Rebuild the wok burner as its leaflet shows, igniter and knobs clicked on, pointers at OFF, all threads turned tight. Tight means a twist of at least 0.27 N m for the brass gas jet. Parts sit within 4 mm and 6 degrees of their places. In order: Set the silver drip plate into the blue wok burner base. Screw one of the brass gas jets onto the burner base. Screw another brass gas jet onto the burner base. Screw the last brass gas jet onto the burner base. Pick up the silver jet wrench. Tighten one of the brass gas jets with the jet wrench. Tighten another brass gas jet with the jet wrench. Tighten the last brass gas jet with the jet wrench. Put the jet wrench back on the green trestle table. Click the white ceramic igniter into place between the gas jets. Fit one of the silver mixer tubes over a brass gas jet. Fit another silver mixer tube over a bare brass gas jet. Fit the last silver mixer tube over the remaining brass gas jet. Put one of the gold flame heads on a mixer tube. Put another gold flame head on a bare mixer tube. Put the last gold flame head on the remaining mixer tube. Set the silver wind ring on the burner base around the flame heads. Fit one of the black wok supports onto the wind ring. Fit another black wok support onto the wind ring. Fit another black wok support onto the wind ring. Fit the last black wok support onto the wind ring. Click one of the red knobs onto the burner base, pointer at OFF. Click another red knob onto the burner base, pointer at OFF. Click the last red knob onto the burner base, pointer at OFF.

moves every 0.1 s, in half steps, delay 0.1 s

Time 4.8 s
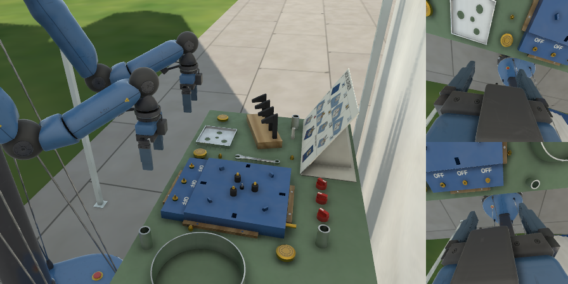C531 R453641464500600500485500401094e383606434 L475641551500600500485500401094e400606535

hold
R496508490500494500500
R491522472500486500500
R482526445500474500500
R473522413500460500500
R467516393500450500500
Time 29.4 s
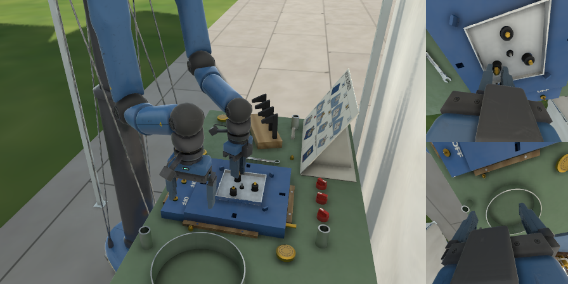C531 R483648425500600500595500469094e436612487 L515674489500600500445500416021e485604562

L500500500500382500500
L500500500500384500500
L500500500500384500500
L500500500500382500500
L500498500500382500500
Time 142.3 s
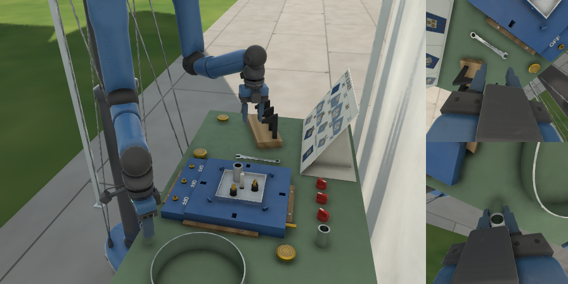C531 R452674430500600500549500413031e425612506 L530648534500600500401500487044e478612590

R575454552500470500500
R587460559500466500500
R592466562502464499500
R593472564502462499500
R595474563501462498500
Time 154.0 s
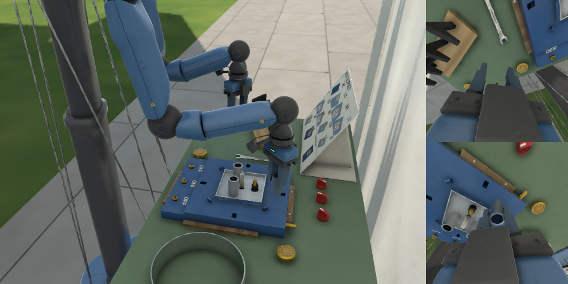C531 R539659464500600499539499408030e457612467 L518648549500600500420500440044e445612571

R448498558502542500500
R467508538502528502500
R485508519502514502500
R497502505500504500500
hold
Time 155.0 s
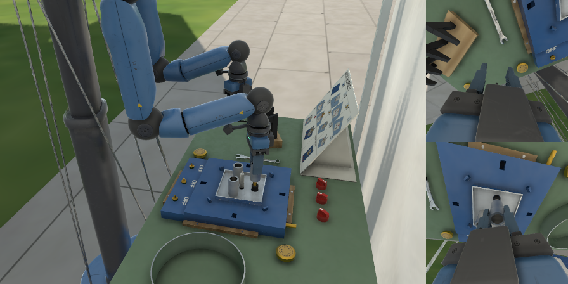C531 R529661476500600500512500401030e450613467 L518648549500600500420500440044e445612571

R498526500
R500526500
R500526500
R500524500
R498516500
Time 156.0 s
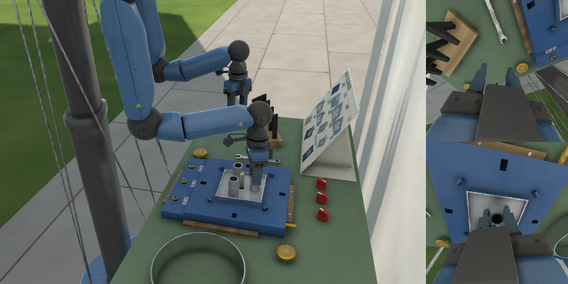C531 R529671476500600500511500401030e449613467 L518648549500600500420500440044e445612571

hold
hold
R500500500
hold
hold
R500476500
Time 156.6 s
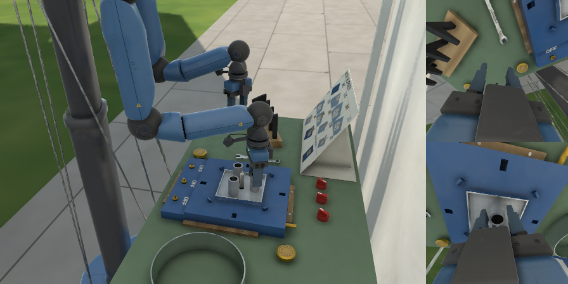C531 R529671476500600500511500401043e449613467 L518648549500600500420500440044e445612571

R501454496500502500528
R504444482500508500500
R507442469500514500500
R514458450500522500500
R520482431500530502500
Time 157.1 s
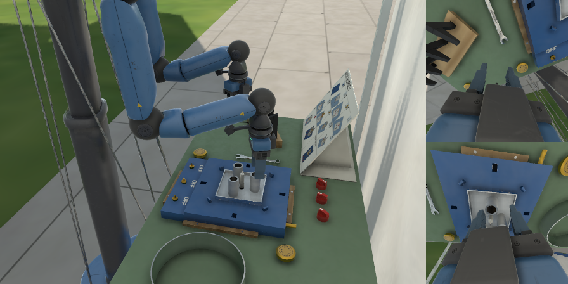C531 R530658471500600500503500400062e451613467 L518648549500600500420500440044e445612571

R525508411500536502500
R527528400500542500500
R528540398498544500500
R527548401498542500500
R526552403498542500500
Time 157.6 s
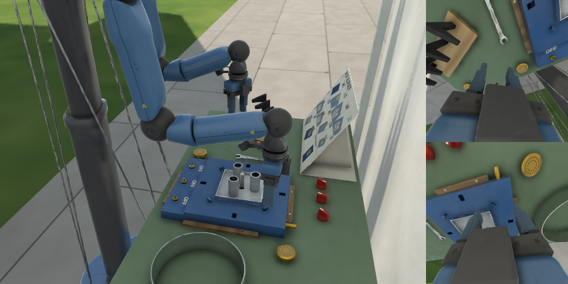C531 R537664445499600500466500406071e459612464 L518648549500600500420500440044e445612571

R526554403498542500500
R525554409498538498500
R521554419498534498500
R516546440498526500500
R510534465498516500500
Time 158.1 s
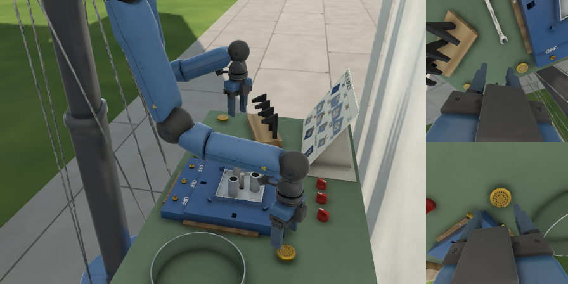C531 R544680420500600501433500425071e473608454 L518648549500600500420500440044e445612571

R504520484
hold
hold
hold
R500508500
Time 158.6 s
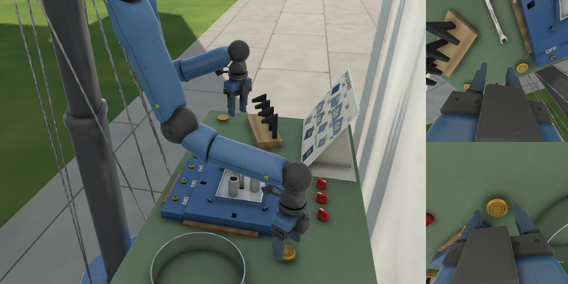C531 R544682418500600500431500427071e474607453 L518648549500600500420500440044e445612571

R500518500
R500524500
R500526500
R500520502
R500510500
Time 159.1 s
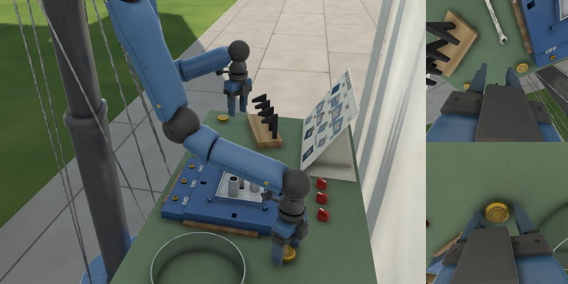C531 R544688418500600500431500427071e476607452 L518648549500600500420500440044e445612571

R500504500
hold
hold
R500500500500502500466
hold
R500498500500500500500
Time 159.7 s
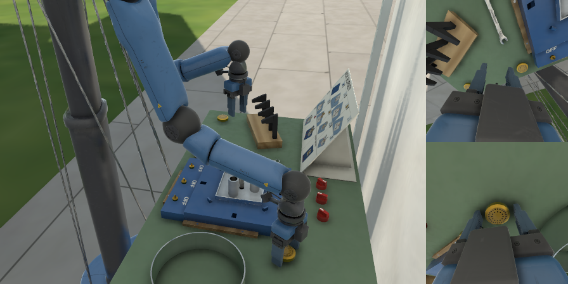C531 R544689418500600500431500428071e476606452 L518648549500600500420500440044e445612571

hold
hold
hold
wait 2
R500474502
R496444509500498500500
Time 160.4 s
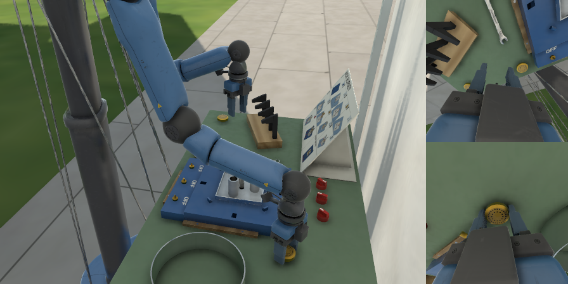C531 R545689418500600500431500428050e476607452 L518648549500600500420500440044e445612571

R483424529500490500500
R468418550500480500500
R453424571500472500500
R443438589502468502500
R438452599502464502500
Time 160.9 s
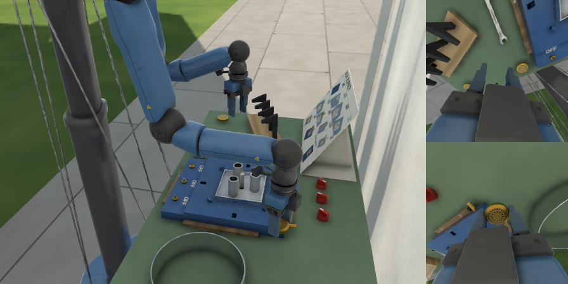C531 R537668430501600499444500417050e460612462 L518648549500600500420500440044e445612571

R438462601502462500500
R435470602502460500500
R435476604502460502500
R436484600502462502500
R443494589502466500500
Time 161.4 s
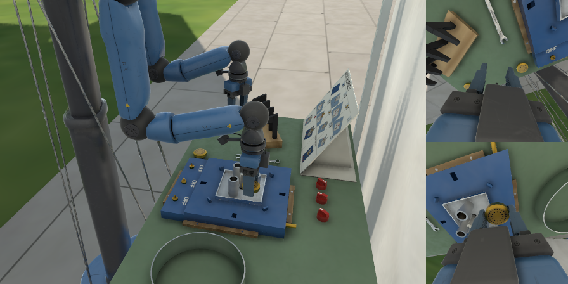C531 R519659458500600499477499403050e439612467 L518648549500600500420500440044e445612571

R459508564502476500500
R475518539502484500500
R490514518
R497506505
hold
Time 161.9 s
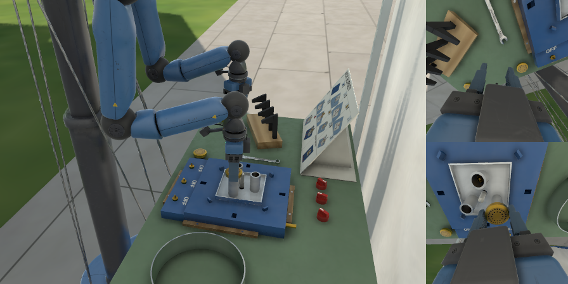C531 R511661471500600500494500400050e432612466 L518648549500600500420500440044e445612571

hold
R498504500
R498510500
R500512500498500500500
R500512500
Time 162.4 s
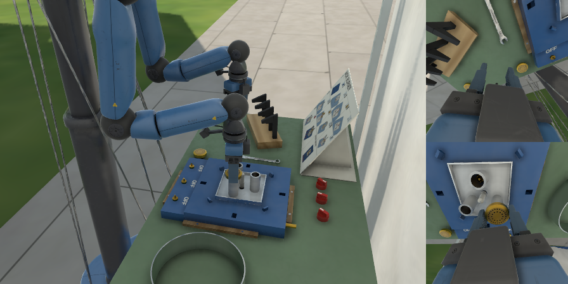C531 R511663471500600500493500400050e432612466 L518648549500600500420500440044e445612571

R500512500
R500508500
R500504502
hold
R500500500
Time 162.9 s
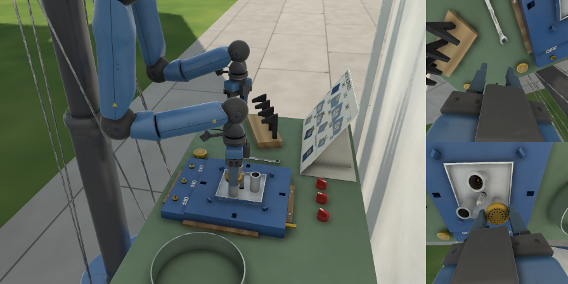C531 R511665471500600500493500400050e432612466 L518648549500600500420500440044e445612571

hold
R500500500500500500510
hold
hold
hold
hold
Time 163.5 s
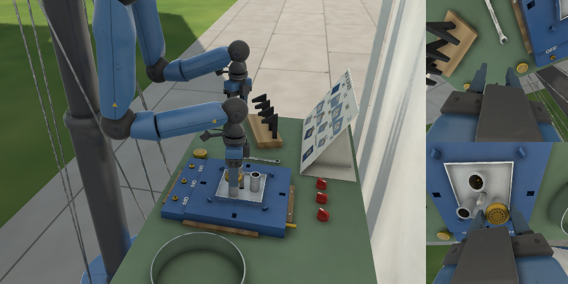C531 R511665471500600500493500400060e432612466 L518648549500600500420500440044e445612571

R500500500
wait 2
R499474496500502500500 L480516497500506500528
R498450489500506500500 L456534494500512500500
R494442466500514500500 L433550489500518500500
R488444438500526500500 L415562485500524500500
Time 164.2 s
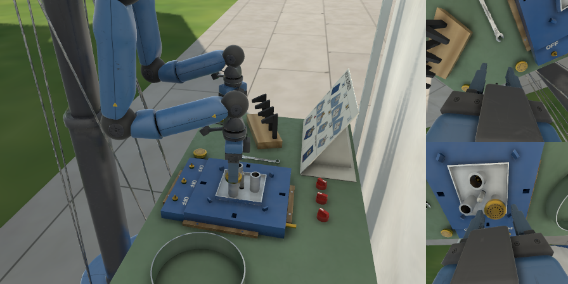C531 R511657467500600500488500401060e432612466 L509655547500600500415500447051e436613573

R482456408500538500500 L408570481500526500500
R481470387500548502500 L410574481500526500500
R481484379500552502500 L416576483500526500500
R481492377498552502500 L427576485498522500500
R481496379498550502500 L451564491498514500500
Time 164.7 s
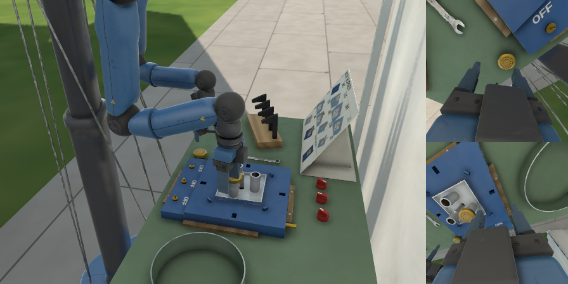C531 R506649437500600500447501415060e437612471 L486676543500600500405500468072e418611584

R481496387498548502500 L472548496500508500500
R484498410498538502500 L490526498
R488498438498526500500 L498508500
R494500466498514500500
R498500489
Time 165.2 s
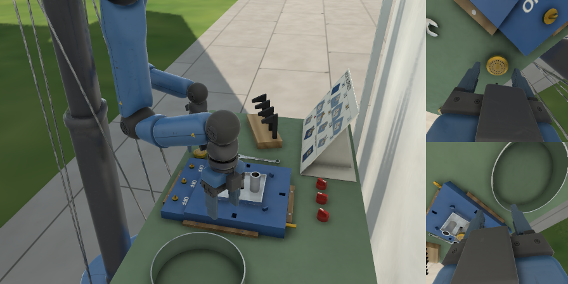C531 R502648417500600500424501435060e445613468 L482682542500600501404500472072e417610586

hold
hold
L498508498
L498518498498500502500
L500524498
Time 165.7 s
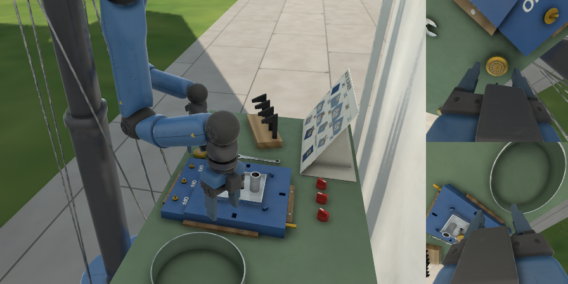C531 R502648416500600500424500435060e445613468 L482684542500600500404500472072e417610586

L500526500500500500500
L500520500
L500512500
hold
hold
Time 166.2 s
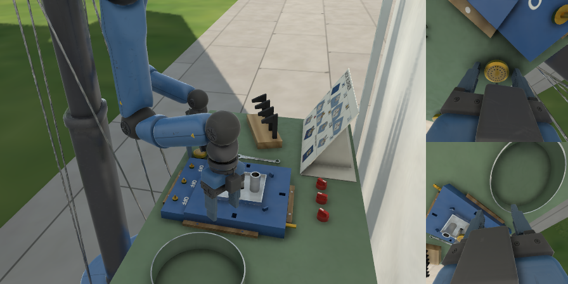C531 R502648416500600500424500435060e445613468 L482689542500600500404500472072e418611585

L500500500500500500465
L500500500
hold
hold
hold
hold
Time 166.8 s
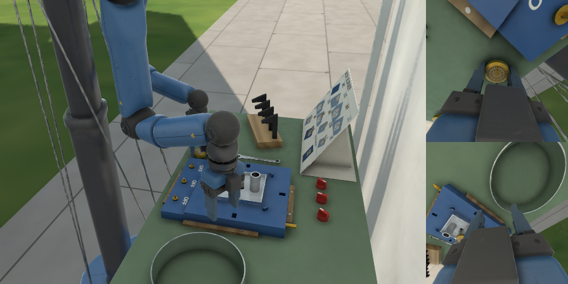C531 R502648416500600500424500435060e445613468 L482689542500600500404500472050e418611585

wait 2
L503476497
L507452487
L523440464500504500500
L539434439500506500500
L551436419500508502500
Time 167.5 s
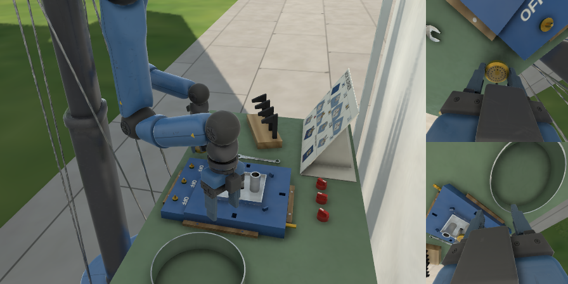C531 R502648416500600500424500435060e445613468 L484681538500600500404500473050e420611584

L557444411500508502500
L561452405500510500500
L561456403500510500500
L561458403500508500500
L561462405498508500500
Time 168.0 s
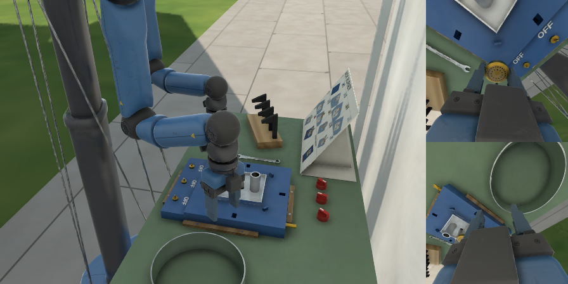C531 R502648416500600500424500435060e445613468 L500666513500600500402500481050e442612567

L557470411498508500500
L551482419500508500500
L536498441500506500500
L520510466498504498500
L509510486
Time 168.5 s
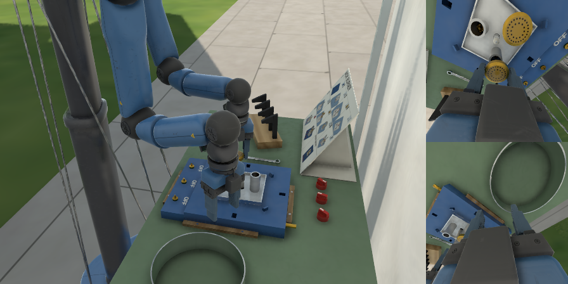C531 R502648416500600500424500435060e445613468 L515660491499600501401499488050e460605548

hold
hold
hold
L498504500
L498510500
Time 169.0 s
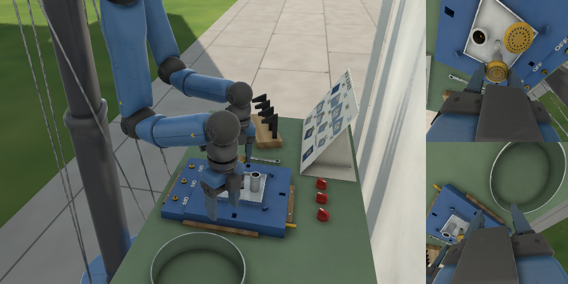C531 R502648416500600500424500435060e445613468 L516661489500600500401500489050e460605547

L498514500
L498514502
L498510502
L500508502
L500504500
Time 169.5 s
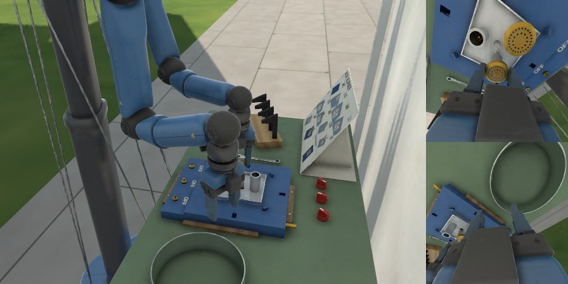C531 R502648416500600500424500435060e445613468 L515665489500600500401500489050e460605547

hold
hold
L500500500500500500510
L500500500500500500509
hold
hold
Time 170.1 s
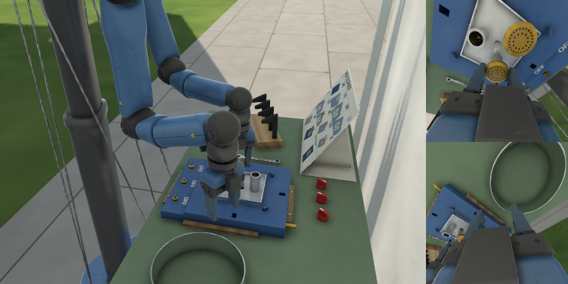C531 R502648416500600500424500435060e445613468 L515665489500600500401500489060e460605547

hold
hold
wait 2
L500480502
L499460506500498500512
L499460524500492500500
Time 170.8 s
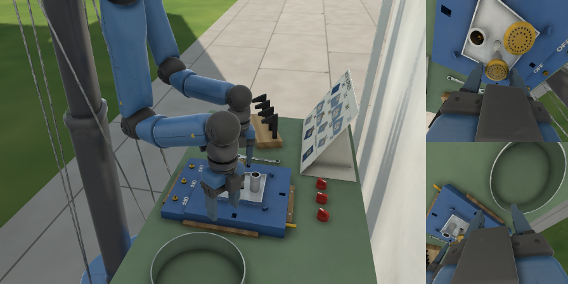C531 R502648416500600500424500435060e445613468 L516662489500600500401500489059e460605547

L495474548500482502500
L492488578500472502500
L492498605500464500500
L492506617500458500500
L489512621502458500500
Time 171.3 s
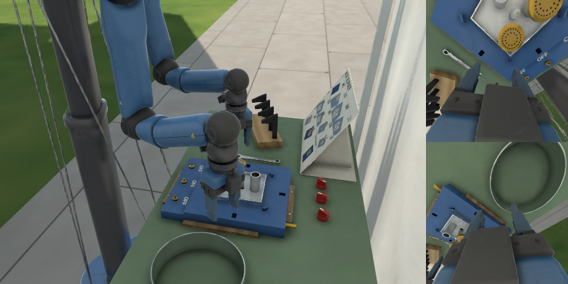C531 R502648416500600500424500435060e445613468 L514658512500600499408499461071e451610561

L489518619502458500500
L492520617502458500500
L492522617502458500500
L491524619502458500500
L491524619502458500500
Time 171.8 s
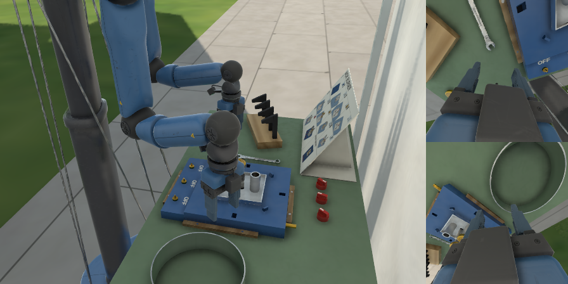C531 R502648416500600500424500435060e445613468 L511663542499600499428499431071e439613572

L491524619502458498500
L489526619502458498500
L490528617502458500500
L492528617502458500500
L493528618502458498500
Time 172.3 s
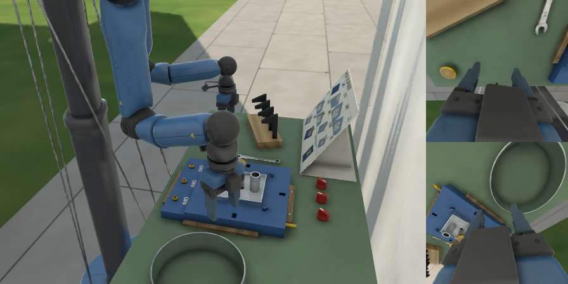C531 R502648416500600500424500435060e445613468 L508671578500600499465499406071e429613573

L494528618502458498500
L491530619502460500500
L492530613502462500500
L492532605502464500500
L494530579504472501500
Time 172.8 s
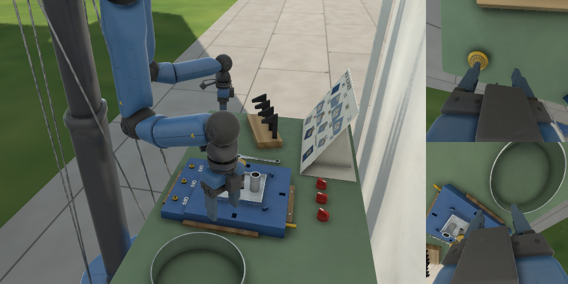C531 R502648416500600500424500435060e445613468 L506679608500600498502498400071e434613574

L498524553504482501500
L500514527502492500500
hold
hold
hold
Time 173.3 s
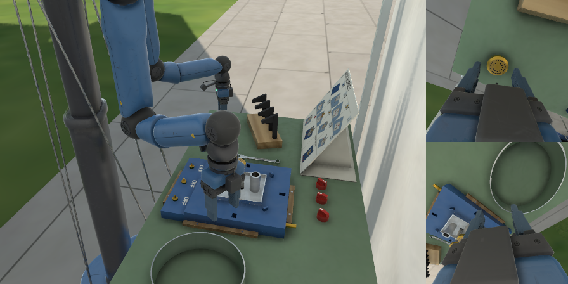C531 R502648416500600500424500435060e445613468 L505682615500600500511500401071e437613575

L500508498
L502518498
L502524500
L500528500
L500520500
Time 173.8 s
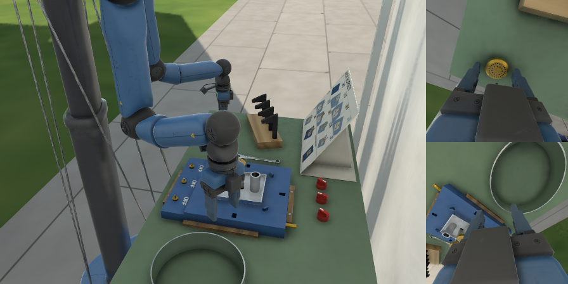C531 R502648416500600500424500435060e445613468 L506688615500600500511500401071e438613576

L500510500
L500504500
hold
hold
L500500500500498500466
hold
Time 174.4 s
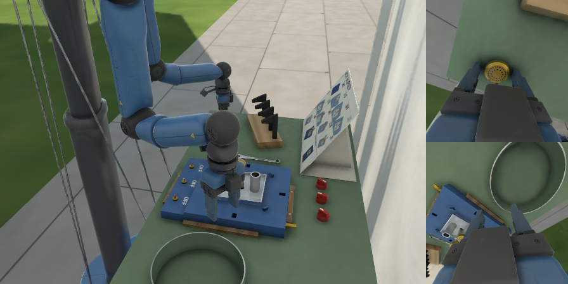C531 R502648416500600500424500435060e445613468 L506689615500600500511500401071e438613576

hold
hold
hold
hold
hold
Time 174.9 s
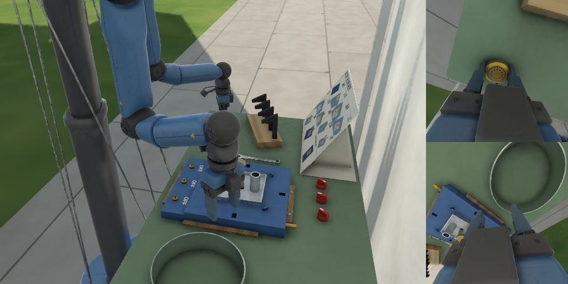C531 R502648416500600500424500435060e445613468 L506689615500600500512500401051e438613576

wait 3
L501480494
L502462484500502500500
L506454456500506500500
L511452427500510500500
L516454405500514500500
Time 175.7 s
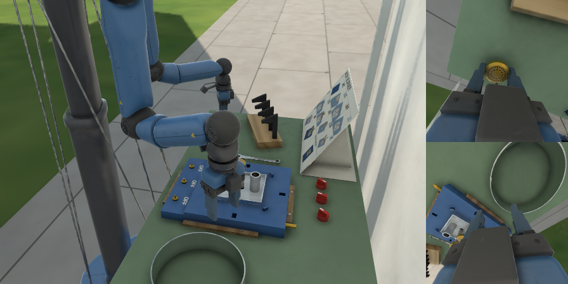C531 R502648416500600500424500435060e445613468 L507681608500600500509500400050e434613574

L518460393498516500500
L520464388498516500500
L520466386498516500500
L520468386498518500500
L518470385498518500500
